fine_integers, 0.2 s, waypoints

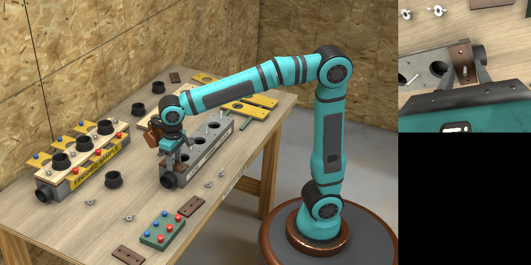R 555 319 86, 0 0 -100, 7 100 0, 45. Base. Camera -120 1549 1157, 35 -75 -56, -91 -42 -1
55503,31868,8592,-1177,-31345,33,4525,0,0,0

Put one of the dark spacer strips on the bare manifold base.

55581,31759,8211,-1190,-31344,63,3530,3,-20,-2
